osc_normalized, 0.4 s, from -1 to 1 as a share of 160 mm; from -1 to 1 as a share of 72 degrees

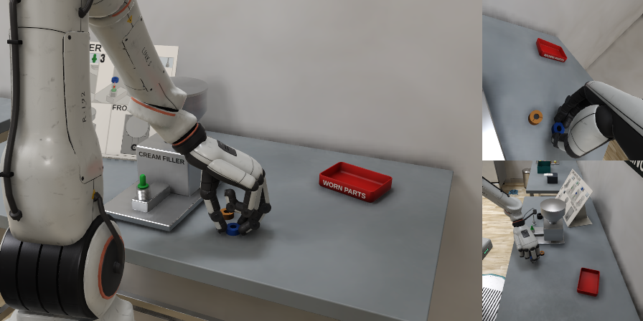R 490 107 22, 0 0 -100, 73 -69 0, 20, tips 21 45 177, 34 86 178, 9 86 178, -14 57 88, -30 56 79. Base. Camera -225 -498 566, 71 58 -40, 64 -77 1

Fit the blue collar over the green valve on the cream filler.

[-0.002, -0.003, 0.024, 0.000, 0.000, 0.000, 0.92, 0.000, 0.000, 0.000, 0.000, 0.000, 0.000, -0.001, 0.000, -0.006, 0.001, 0.006, -0.023, -0.005, 0.006, -0.015, 0.000, 0.000, 0.000]
